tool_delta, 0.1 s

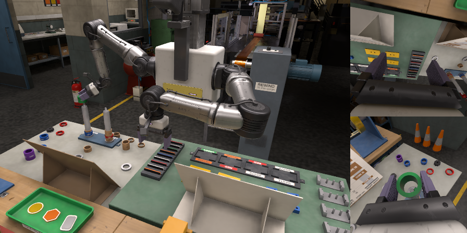R -580 557 1414, -81 44 -38, -42 0 91, 52. L -69 477 763, 0 100 0, -91 0 42, 94. Base. Camera 865, 1 44 90, 100 -2 0

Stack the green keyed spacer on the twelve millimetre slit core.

R495500497502500499489 L500500500 B500500500
